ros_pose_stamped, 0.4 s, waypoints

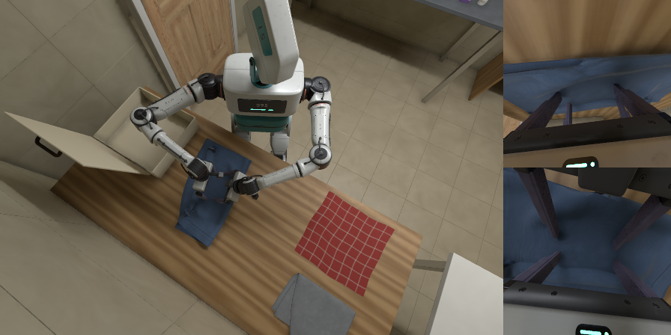R 433 -244 28, 0 0 -100, 98 -21 0, 128. L 436 -189 21, -17 -62 -77, 97 -26 0, 128. Base. Camera 714 0 1119, -33 -3 -94, -6 100 -1
right_pose: {position: {x: 0.4330, y: -0.2437, z: 0.0282}, orientation: {x: 0.778, y: 0.629, z: 0.000, w: 0.002}}
right_gripper: {position: 0.1280}
left_pose: {position: {x: 0.4364, y: -0.1888, z: 0.0213}, orientation: {x: 0.745, y: 0.572, z: -0.272, w: 0.208}}
left_gripper: {position: 0.1280}
base: {forward: 0.0000, left: 0.0000, turn_left: 0.000}

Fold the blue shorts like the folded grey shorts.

right_pose: {position: {x: 0.4332, y: -0.2442, z: 0.0203}, orientation: {x: 0.778, y: 0.628, z: 0.000, w: 0.002}}
left_pose: {position: {x: 0.4362, y: -0.1888, z: 0.0196}, orientation: {x: 0.745, y: 0.573, z: -0.272, w: 0.207}}
